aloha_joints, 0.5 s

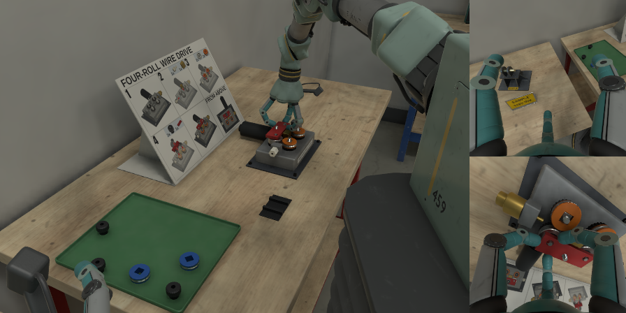R joints -55 117 -43 64 8 49 15, 229 -759 67, 6 0 -100, 41 91 3, 34, tips 0 -21 132, 23 12 132, -24 13 133. L joints 57 58 -49 137 -148 69 -47, 503 145 305, 69 -54 -47, -42 -84 35, 142, tips 0 82 147, 71 -41 147, -71 -41 147. Torso joints 458. Base. Camera 319 345 624, 4 -86 -51, -100 -5 0
[0.988, 1.015, -0.856, 2.395, -2.579, 1.197, -0.829, 1.00, 0.000, 0.082, 0.147, 0.071, -0.041, 0.147, -0.071, -0.041, 0.147, -0.969, 2.042, -0.745, 1.109, 0.147, 0.864, 0.268, 0.24, 0.000, -0.021, 0.132, 0.023, 0.012, 0.132, -0.024, 0.013, 0.133, 0.458, 0.000, 0.000, 0.000]

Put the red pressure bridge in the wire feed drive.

[0.988, 1.015, -0.857, 2.395, -2.579, 1.197, -0.829, 1.00, 0.000, 0.082, 0.147, 0.071, -0.041, 0.147, -0.071, -0.041, 0.147, -0.968, 2.042, -0.744, 1.111, 0.148, 0.861, 0.269, 0.34, 0.000, -0.030, 0.132, 0.030, 0.017, 0.134, -0.029, 0.016, 0.134, 0.458, 0.000, 0.000, 0.000]
